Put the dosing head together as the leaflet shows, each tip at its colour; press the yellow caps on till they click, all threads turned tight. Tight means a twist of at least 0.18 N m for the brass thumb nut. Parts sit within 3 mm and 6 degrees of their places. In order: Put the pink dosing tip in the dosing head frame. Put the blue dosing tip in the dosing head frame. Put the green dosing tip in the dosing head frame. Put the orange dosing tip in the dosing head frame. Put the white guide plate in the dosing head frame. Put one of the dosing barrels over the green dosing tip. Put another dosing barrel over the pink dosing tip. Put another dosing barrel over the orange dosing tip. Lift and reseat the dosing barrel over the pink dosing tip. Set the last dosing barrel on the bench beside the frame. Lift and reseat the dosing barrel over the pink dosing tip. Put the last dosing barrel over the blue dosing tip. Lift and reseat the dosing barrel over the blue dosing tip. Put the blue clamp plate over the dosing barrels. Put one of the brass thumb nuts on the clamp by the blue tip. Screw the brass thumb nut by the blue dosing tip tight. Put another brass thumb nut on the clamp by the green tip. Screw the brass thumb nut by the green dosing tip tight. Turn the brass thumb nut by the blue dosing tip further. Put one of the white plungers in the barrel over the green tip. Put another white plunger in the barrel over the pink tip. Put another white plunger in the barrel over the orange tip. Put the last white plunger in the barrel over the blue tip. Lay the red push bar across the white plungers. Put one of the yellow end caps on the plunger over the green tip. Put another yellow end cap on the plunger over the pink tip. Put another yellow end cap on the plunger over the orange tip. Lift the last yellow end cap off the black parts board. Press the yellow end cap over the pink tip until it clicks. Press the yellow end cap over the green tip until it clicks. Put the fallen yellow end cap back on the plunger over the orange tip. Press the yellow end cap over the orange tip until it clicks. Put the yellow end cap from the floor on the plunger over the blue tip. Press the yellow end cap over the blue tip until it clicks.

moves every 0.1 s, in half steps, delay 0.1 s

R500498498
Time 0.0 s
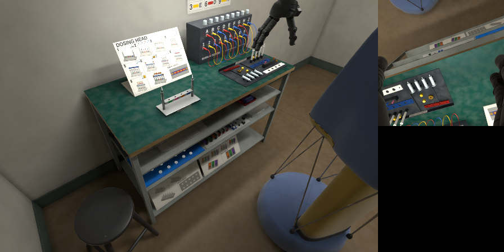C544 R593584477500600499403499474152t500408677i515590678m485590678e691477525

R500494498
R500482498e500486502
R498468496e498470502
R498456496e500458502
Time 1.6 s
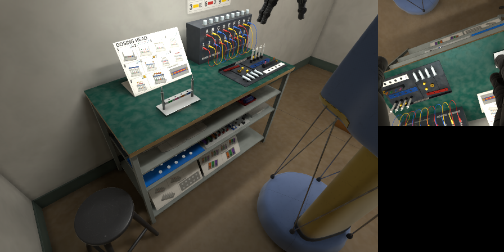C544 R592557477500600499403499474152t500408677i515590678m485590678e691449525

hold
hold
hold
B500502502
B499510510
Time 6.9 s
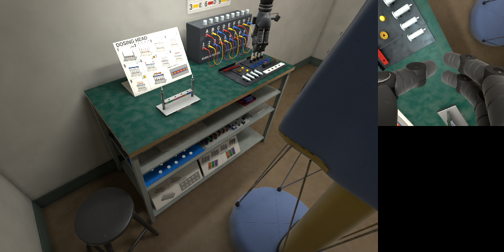C544 R587606516500600498517498401007t500483674i515512676m485512676e688491550

R552540583504476500500e572546504
R552540581502476500500e568544500
R550540581502476500500
R550540581502478500500i500501500m500501500
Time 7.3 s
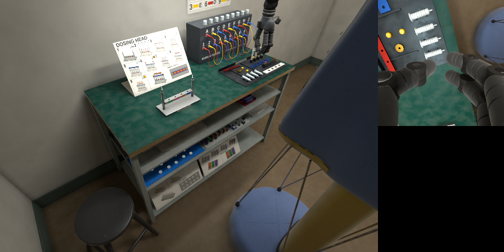C544 R599616535500600498535498406016t500480676i515518678m485518678e704501550

R550540583504478500500
R550540583504480500500e550536495
R552542581502480500500e544530492
R548542581502482500500
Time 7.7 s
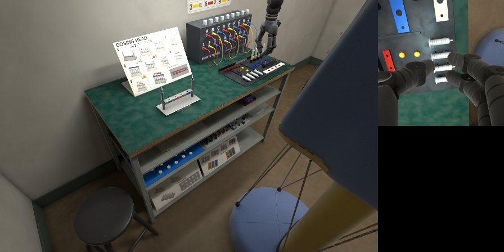C544 R611626554500600499550499413016t500480676i515519678m485519678e715509549

R548542581502484500500
R546542577504484500500
R540542568504486500500e522526497
R528538546502492500500
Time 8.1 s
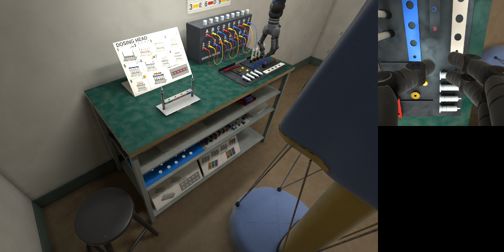C544 R622637571500600499561499421016t500480676i515519678m485519678e722516548

R513528523502496500500
R504514508
hold
hold
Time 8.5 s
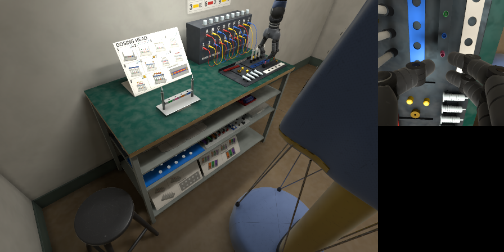C544 R625643577500600499563499423016t500480676i515519678m485519678e722518548

hold
hold
hold
R498494496
hold
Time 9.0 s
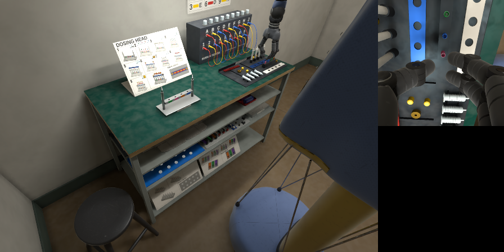C544 R625642577500600500563500422016t500480676i515519678m485519678e722518548

R498494496
hold
hold
R502518496
R502540494e496530508
